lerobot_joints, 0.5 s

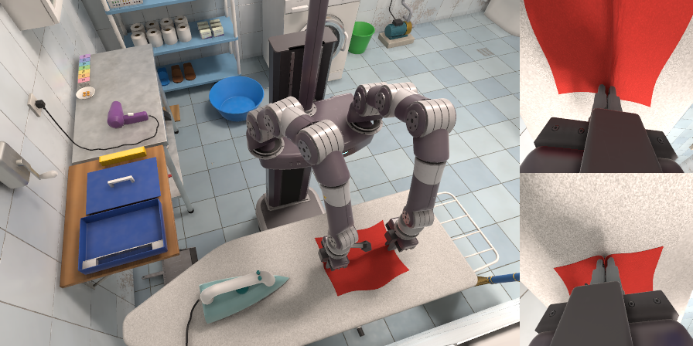R joints -13 42 17 93 0 27 106, 470 -91 117, 1 0 -100, -100 4 -1, 6. L joints -8 49 2 103 0 26 -84, 472 131 117, 0 0 -100, -100 4 0, 6. Torso joints 751. Base. Camera 729 -378 1118, -55 13 -82, 27 96 -2
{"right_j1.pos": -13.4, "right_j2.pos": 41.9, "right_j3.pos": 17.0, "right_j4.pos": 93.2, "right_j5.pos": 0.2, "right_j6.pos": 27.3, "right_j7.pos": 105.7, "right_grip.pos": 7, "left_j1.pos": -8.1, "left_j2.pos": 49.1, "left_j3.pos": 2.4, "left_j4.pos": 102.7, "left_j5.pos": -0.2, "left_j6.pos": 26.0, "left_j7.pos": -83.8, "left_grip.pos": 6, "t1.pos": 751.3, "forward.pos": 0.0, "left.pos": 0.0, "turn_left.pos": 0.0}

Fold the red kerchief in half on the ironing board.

{"right_j1.pos": -15.2, "right_j2.pos": 33.9, "right_j3.pos": 13.8, "right_j4.pos": 94.8, "right_j5.pos": -7.3, "right_j6.pos": 35.0, "right_j7.pos": 113.6, "right_grip.pos": 0, "left_j1.pos": -9.9, "left_j2.pos": 40.2, "left_j3.pos": -0.2, "left_j4.pos": 104.7, "left_j5.pos": -6.9, "left_j6.pos": 32.3, "left_j7.pos": -76.5, "left_grip.pos": 0, "t1.pos": 751.3, "forward.pos": 0.0, "left.pos": 0.1, "turn_left.pos": 0.0}
